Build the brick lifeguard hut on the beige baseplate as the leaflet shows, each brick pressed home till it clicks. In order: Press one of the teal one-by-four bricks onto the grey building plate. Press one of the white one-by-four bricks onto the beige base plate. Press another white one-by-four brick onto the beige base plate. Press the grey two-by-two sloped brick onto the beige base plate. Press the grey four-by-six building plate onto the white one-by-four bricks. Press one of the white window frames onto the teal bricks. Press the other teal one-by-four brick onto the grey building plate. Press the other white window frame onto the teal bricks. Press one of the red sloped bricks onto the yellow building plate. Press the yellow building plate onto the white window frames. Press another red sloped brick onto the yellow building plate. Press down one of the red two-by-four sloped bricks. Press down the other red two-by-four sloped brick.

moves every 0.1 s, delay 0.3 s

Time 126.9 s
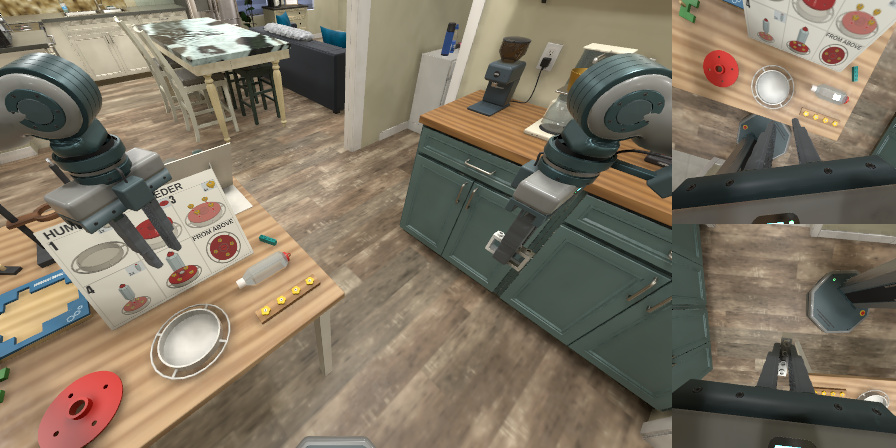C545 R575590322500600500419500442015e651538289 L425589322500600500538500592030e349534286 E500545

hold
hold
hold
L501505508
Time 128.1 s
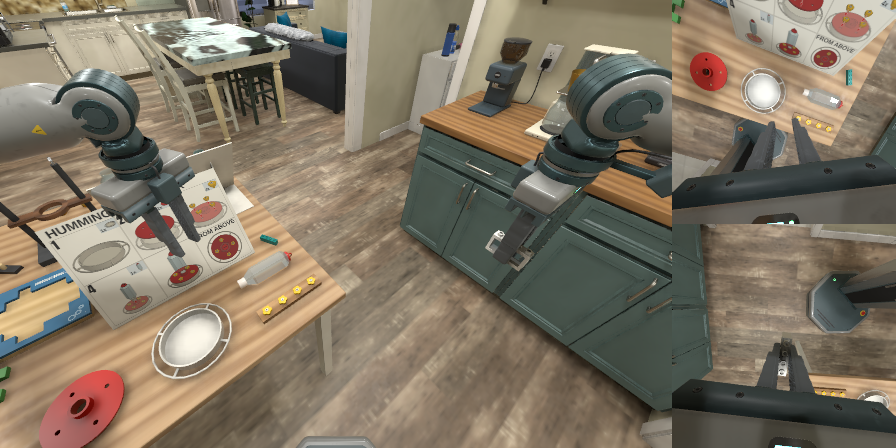C545 R576590323500600500419500442015e652538289 L428597335500600499538501592030e354538294 E500545

L511535557
L512535558
L512535557
L512535557
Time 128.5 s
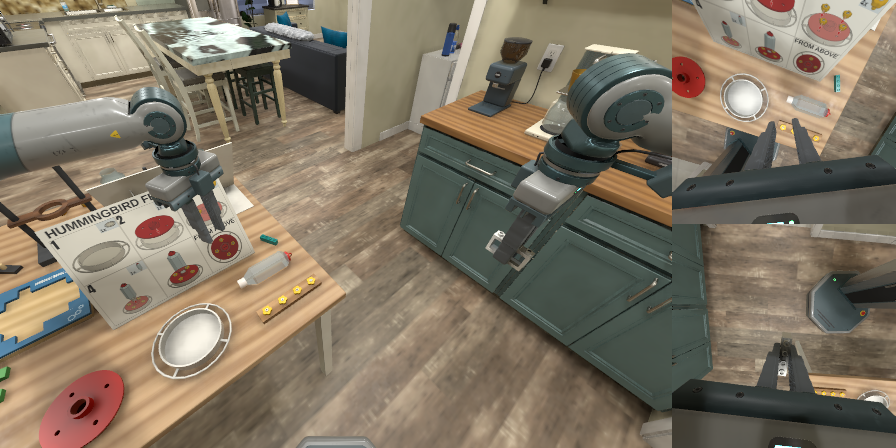C545 R576589323500600500419500442015e652538289 L432608354500600499538501592030e363541305 E500545

L511534557
L511534557
L511534557
L511536556
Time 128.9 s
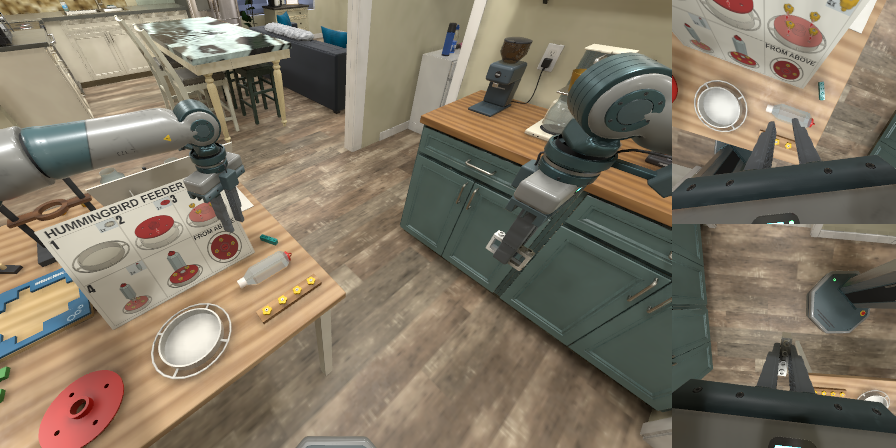C545 R576589322500600500419500442015e652538289 L435618370500600499538501592030e373547315 E500545

L511538553
L509543544502501500500
L506549533
L503553519
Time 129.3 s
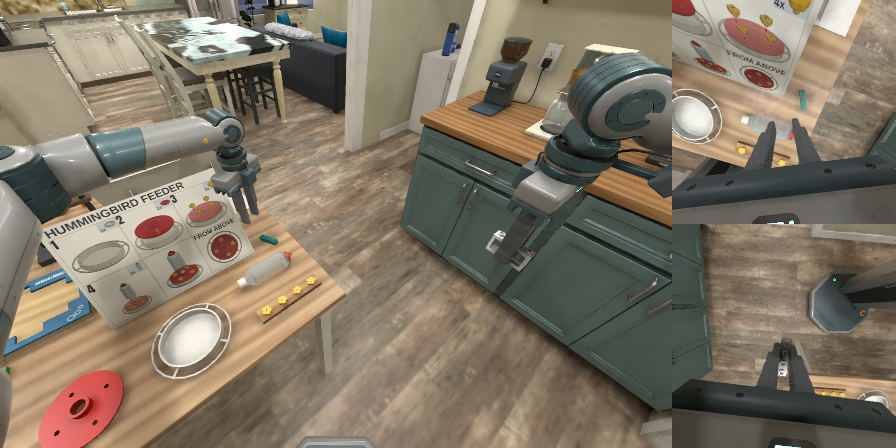C545 R576589322500600500419500442015e652538288 L439630389500600499538501592030e387554324 E500545

L501553509
L500546503
L499536501
L500522500
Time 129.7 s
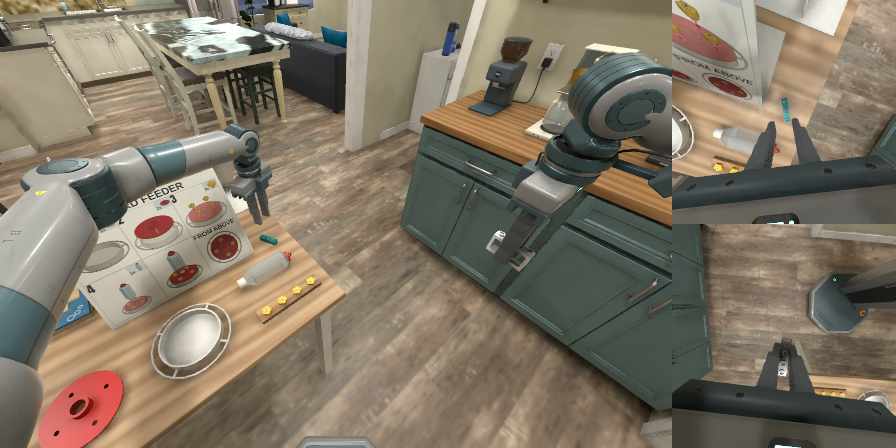C545 R576589322500600500419500442015e652538288 L441644402500600499539501592030e400563330 E500545

hold
hold
hold
hold
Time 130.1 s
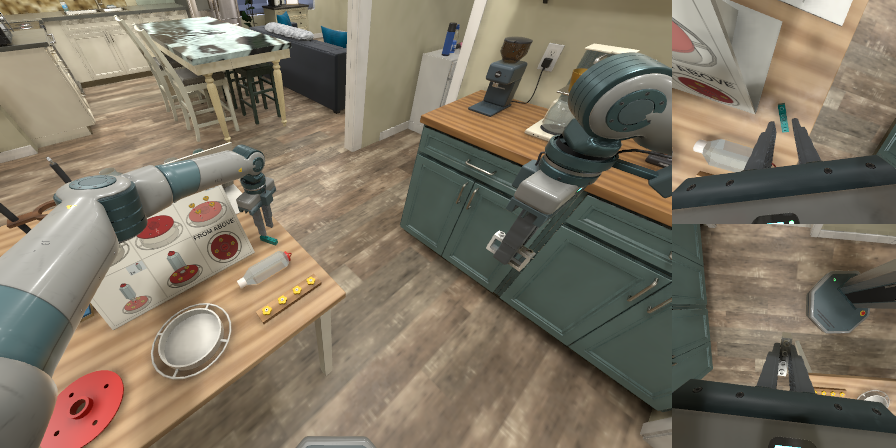C545 R576589322500600500419500442015e652538288 L442660404500600500539500592030e404570330 E500545

hold
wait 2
L499506498
L498513498
L498520498
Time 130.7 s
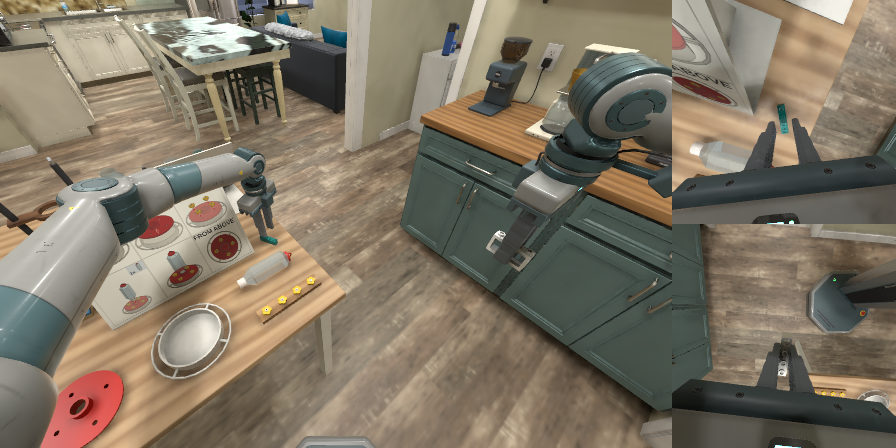C545 R576589322500600500419500442015e652538288 L442661404500600500539500592030e404571330 E500545

L499522498
L499522498
L499520498
L500513498
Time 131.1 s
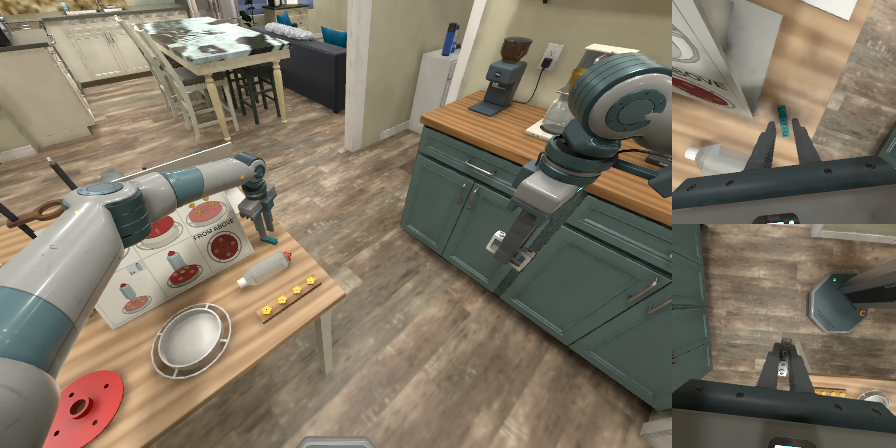C545 R576589322500600500419500442015e652538288 L441665404500600500539500592030e405573330 E500545

L500506499
hold
L499500499500500500470
hold
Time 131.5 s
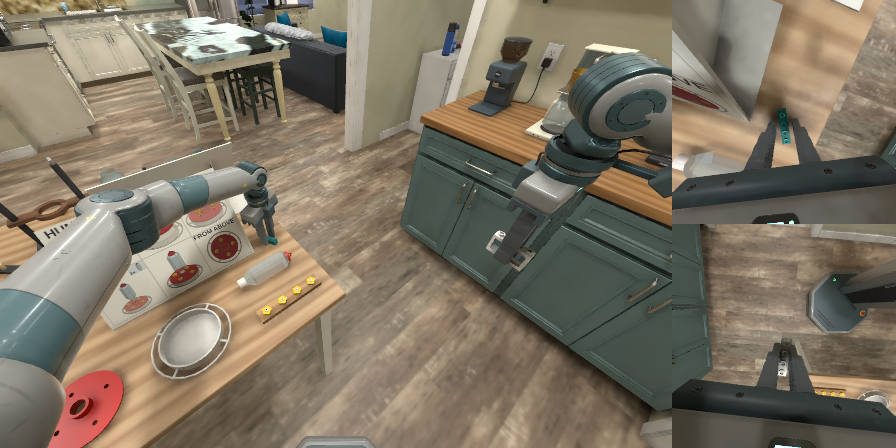C545 R576589322500600500419500442015e652538288 L441671404500600500539500592030e407577330 E500545

hold
hold
hold
hold
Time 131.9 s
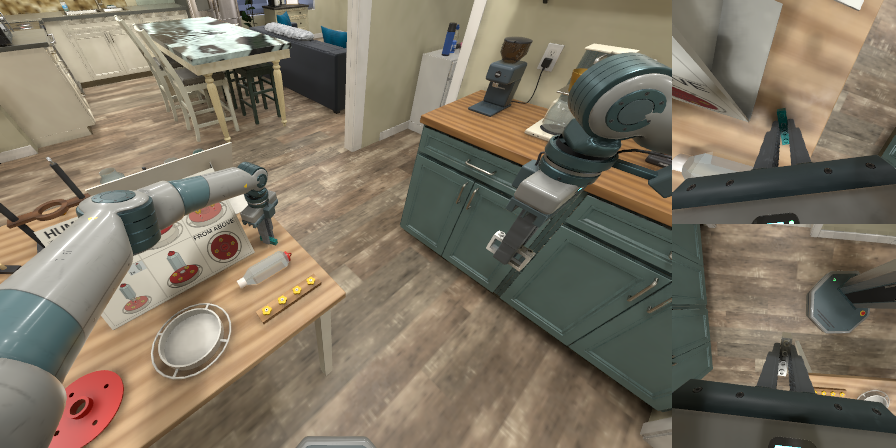C545 R576589322500600500419500442015e652538288 L441672404500600500539500592015e407577330 E500545

L499490498
L499478498
L499460499
L500446498e489470503
L499437494e483463500
L497433488499502500500
L495435476499504500500
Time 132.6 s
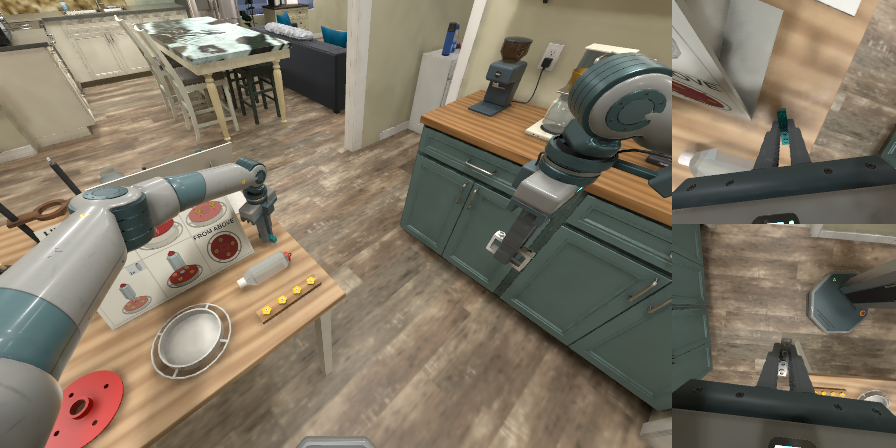C545 R576589322500600500419500442015e652538288 L441668404500600500539500592014e405574330 E500545

L493439465499507500500
L490447453499509500500
L488453445499510500500
L487458440499511500500
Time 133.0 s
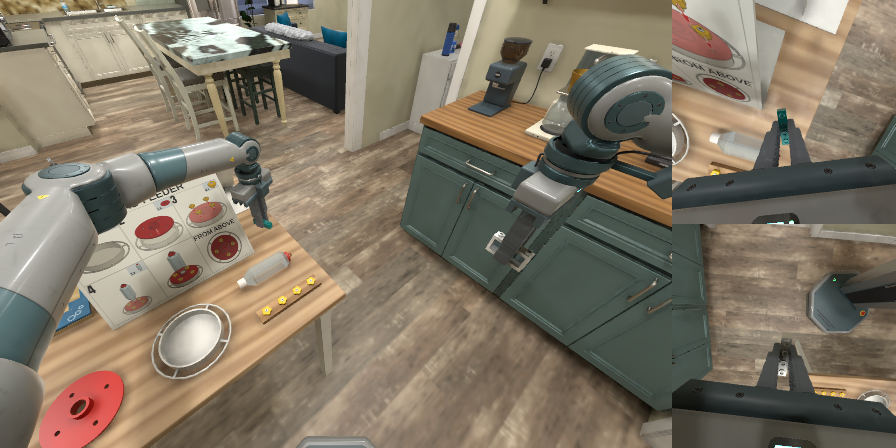C545 R576590322500600500419500442015e652538288 L441646401500600501540499591014e397562329 E500545

L488460439499511499500
L488461438498512499500
L488461438498512500500
L488461438498512500500e466481470
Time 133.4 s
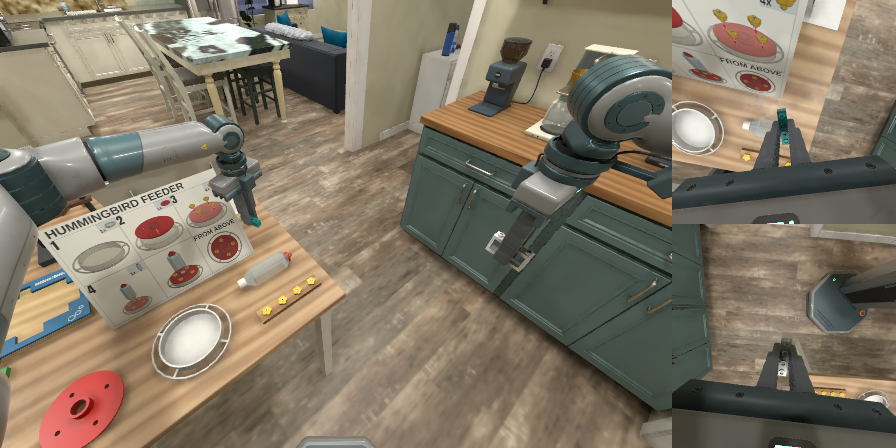C545 R576590322500600500419500442015e652538288 L438632388500600501548499588014e381553321 E500545

L487461438499512500500e470479470
L488461438499511500500
L487462438499512500500
L488461438498512500500
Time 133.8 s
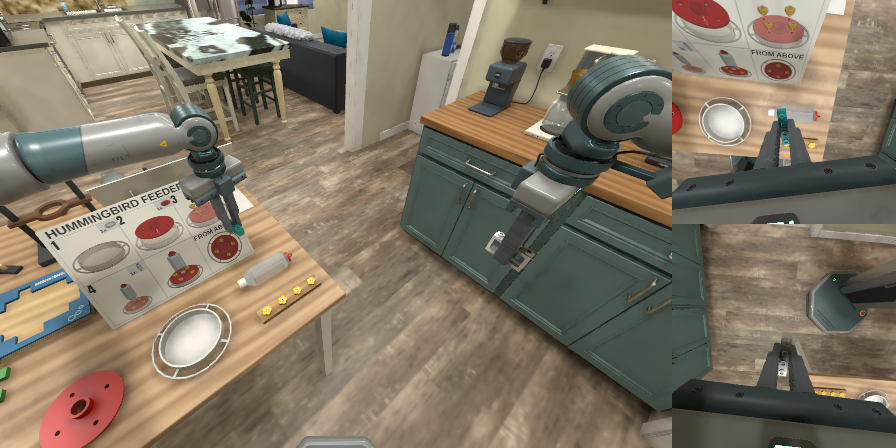C545 R576590322500600500419500442015e652538288 L434618366500600501561499579014e368547311 E500545

L488461438498512500500
L488462439498511500500
L489463442499511500500e479486469
L490469450499510500500e485486474
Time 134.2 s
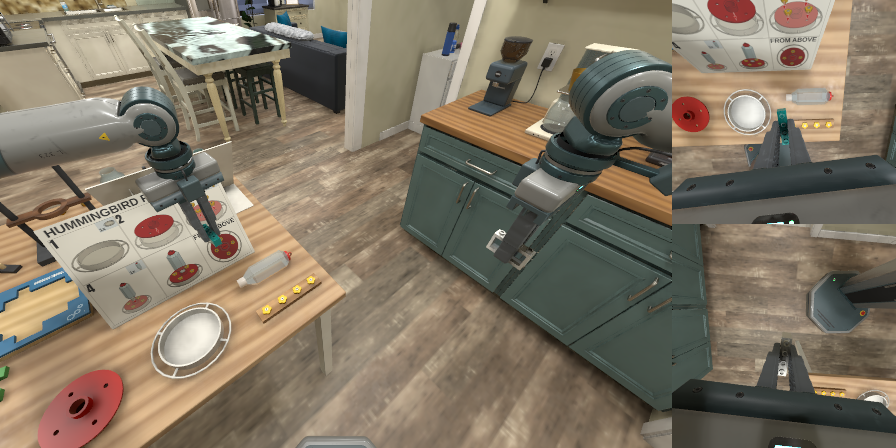C545 R576589323500600500419500442015e652538289 L430604347500600501570499571014e358540300 E500545

L492475460499508500500
L495484474
hold
hold
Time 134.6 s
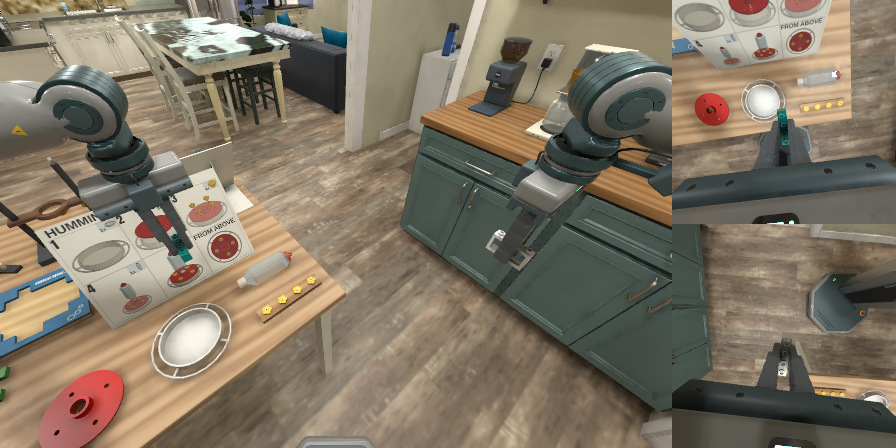C545 R576589323500600500419500442015e652538289 L427593329500600501579499562014e351536289 E500545

hold
hold
L500499498
hold
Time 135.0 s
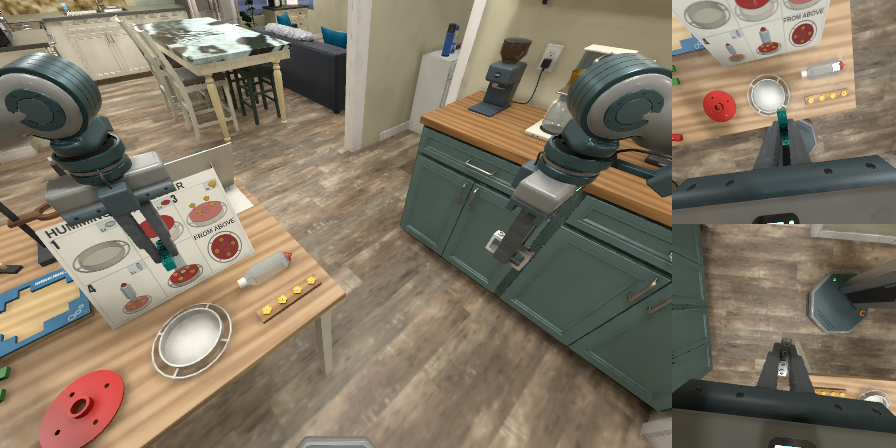C545 R576589323500600500419500442015e652538289 L425589322500600500581500559014e350534286 E500545

hold
hold
hold
B499501500
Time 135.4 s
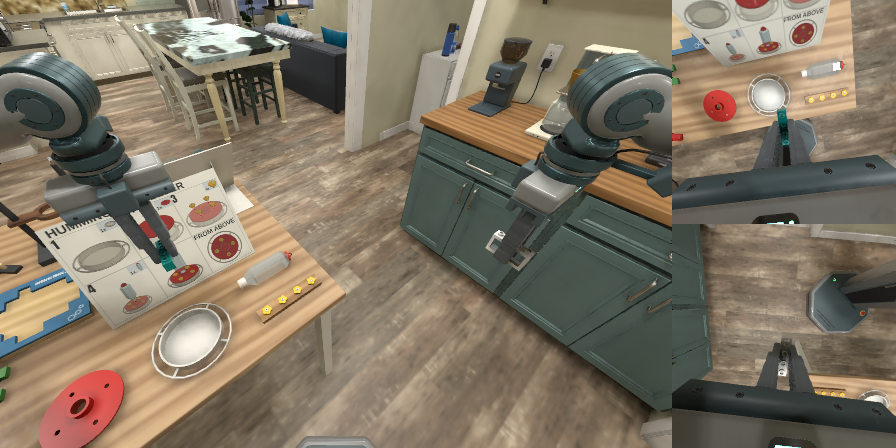C545 R576589323500600500419500442015e652538289 L425589322500600500581500559014e350534286 E500545

B497503500
L500499498 B494507500
B491511500
B488514500
B485517500
B483521500
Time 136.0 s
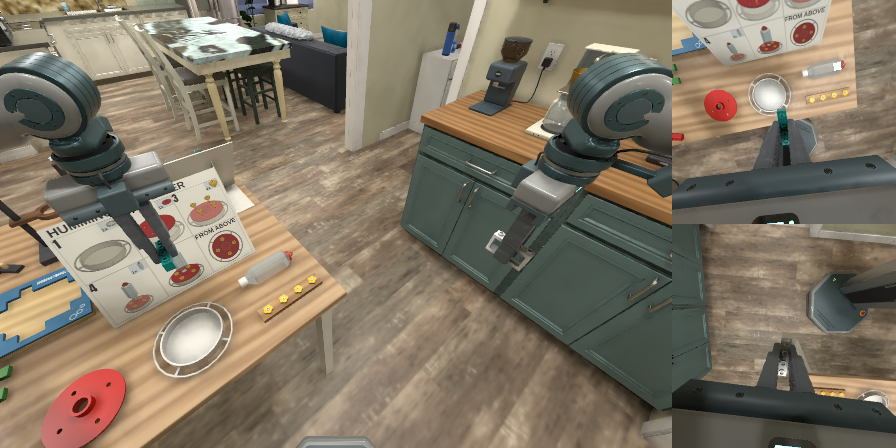C545 R576590322500600500419500442015e651538288 L425589322500600500581500559014e349534285 E500545

B480525500
B477528500
B474531500
B471534500
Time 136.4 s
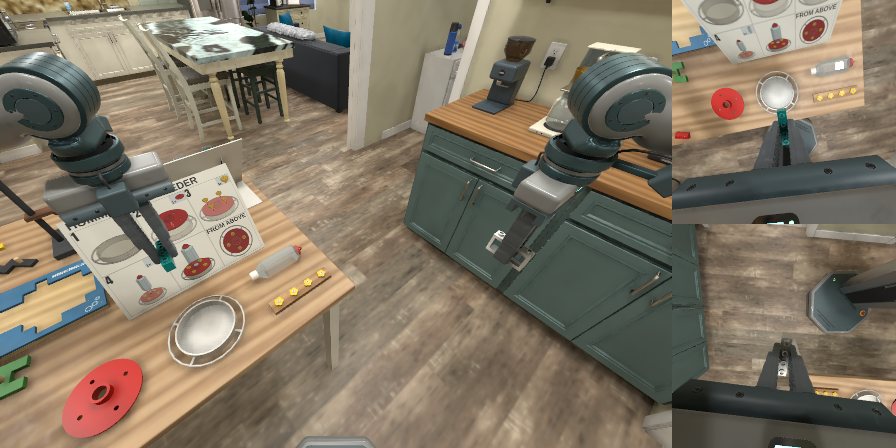C545 R576589322500600500419500442015e651538289 L425589322500600500581500559014e349534286 E500545

B469537500
B467539500
B465542500
B462545500
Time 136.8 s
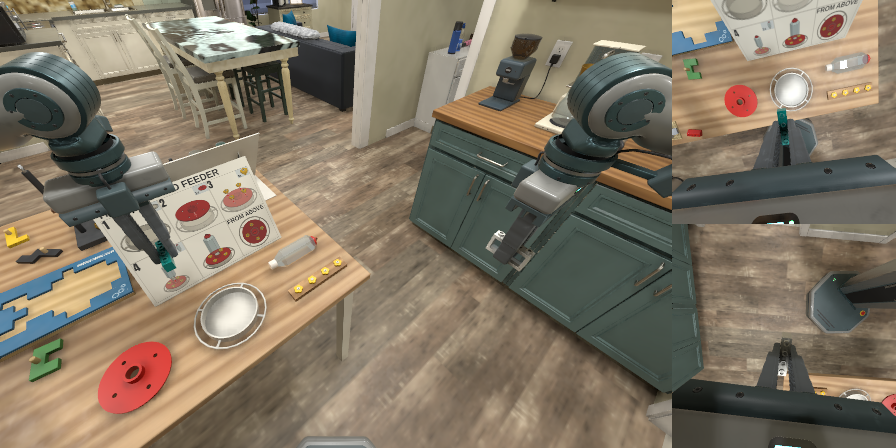C545 R576589322500600500419500442015e652538288 L425589322500600500581500559014e349534285 E500545

B460547499
B459548499
B458550500
B456552501
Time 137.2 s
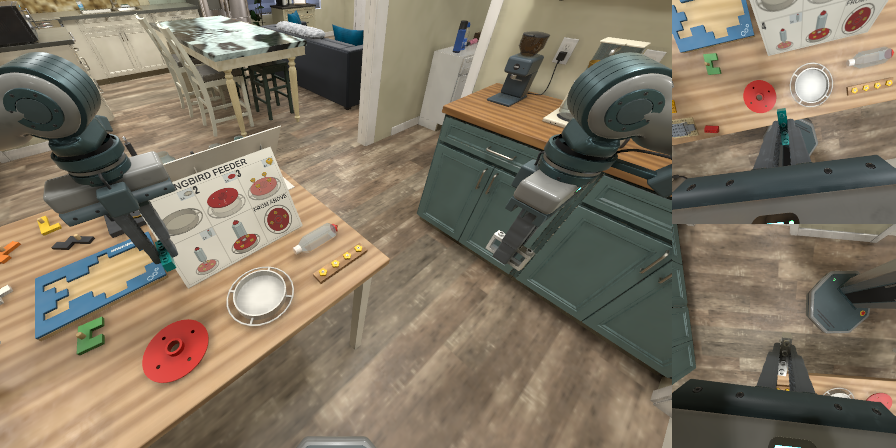C545 R576589322500600500419500442015e651538288 L425589322500600500581500559014e349534285 E500545

B455554500
B454555500
B453556500
B452556500
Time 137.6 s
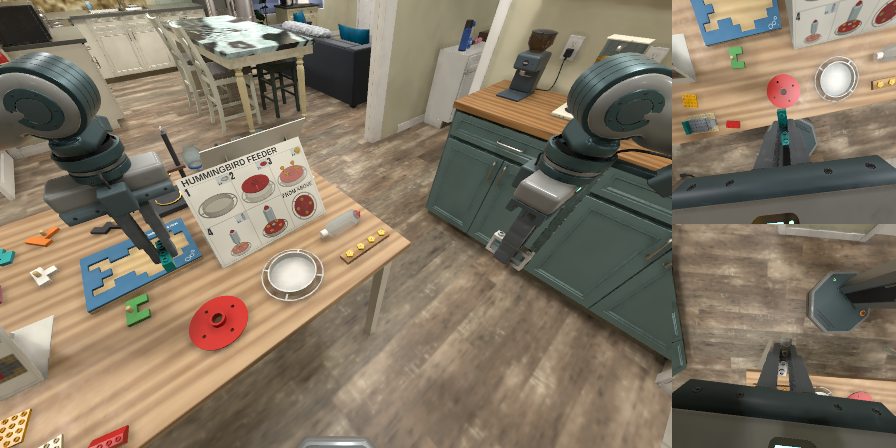C545 R576589323500600500419500442015e652538289 L425589322500600500581500559014e349534286 E500545

B452557500
B452557500
B452557500
B452557500
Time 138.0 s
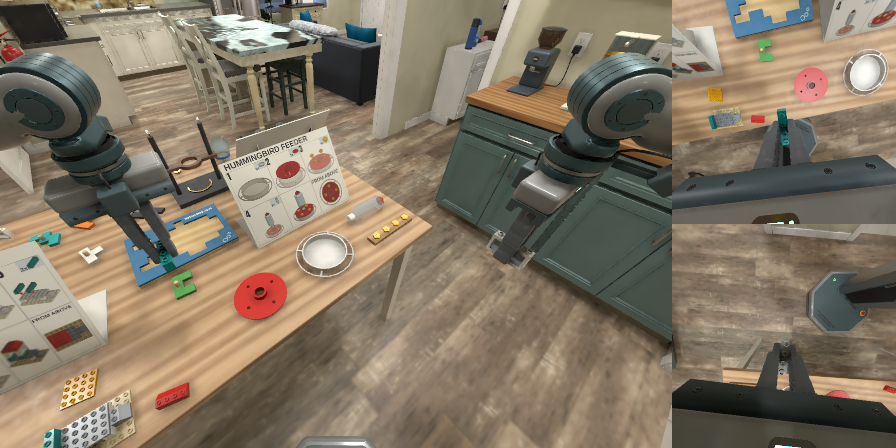C545 R576589323500600500419500442015e652538289 L426589322500600500581500559014e350534286 E500545

B453557500
B453556500
B453555500
B454554500
